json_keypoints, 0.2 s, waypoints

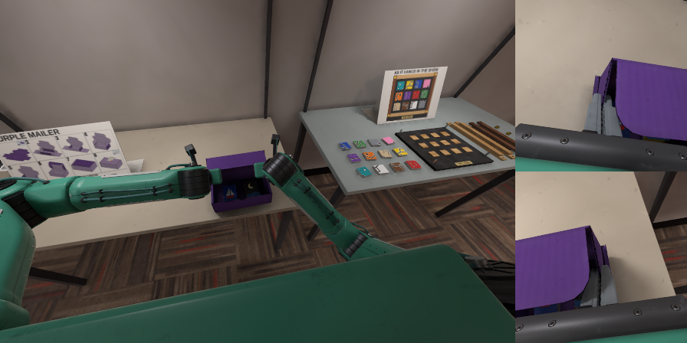R 561 -120 948, 69 0 -73, 1 -100 1, 2. L 559 100 946, 69 0 -73, 0 -100 0, 2. Base. Camera 131 -13 1449, 63 -11 -76, -17 -99 0
{"right": {"points": [479.0, -120.5, 1034.8, 561.2, -109.4, 947.4, 561.4, -131.3, 947.6]}, "left": {"points": [476.5, 100.1, 1033.0, 559.1, 88.9, 946.0, 559.1, 111.1, 946.0]}, "base": [0.0, 0.0, 0.000]}

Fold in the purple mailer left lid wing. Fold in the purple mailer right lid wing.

{"right": {"points": [464.6, -114.7, 1017.8, 555.0, -107.6, 938.6, 554.1, -127.6, 938.3]}, "left": {"points": [462.8, 94.8, 1017.1, 552.6, 87.5, 937.3, 551.6, 107.4, 936.8]}, "base": [0.0, -0.2, 0.000]}
